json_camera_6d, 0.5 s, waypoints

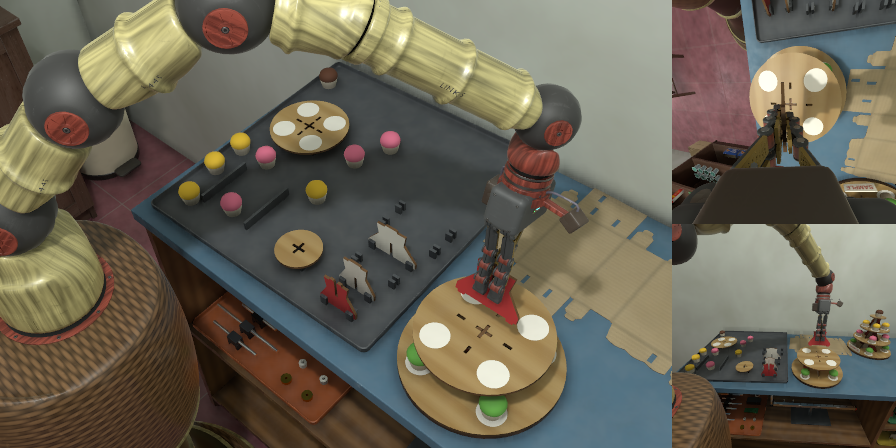R 228 88 1122, -12 79 59, 66 -38 65, 4. Base. Camera 1899, -7 -67 -74
{"arm": {"position": [0.228, 0.088, 1.122], "rotation": [-0.740, -0.473, 0.478, 0.661, -0.382, 0.646], "gripper": 0.004}, "base": [0.000, 0.000, 0.000]}

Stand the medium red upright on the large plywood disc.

{"arm": {"position": [0.230, 0.093, 1.123], "rotation": [-0.739, -0.469, 0.484, 0.663, -0.379, 0.645], "gripper": 0.000}, "base": [0.000, 0.000, 0.000]}
